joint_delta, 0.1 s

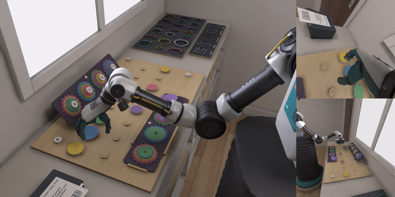R joints 34 -4 81 12 -80 -24, 605 -152 80, 0 1 -100, 90 45 0, 70, tips 15 4 124, 23 90 125, 6 90 125, -10 40 66, -21 39 59. Torso joints 382. Base. Camera 343 491 756, 10 -79 -61, -99 -14 2

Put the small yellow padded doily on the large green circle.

R592488318506589463501t500500500i500500500m500500499r500500500l500500499 B500500500
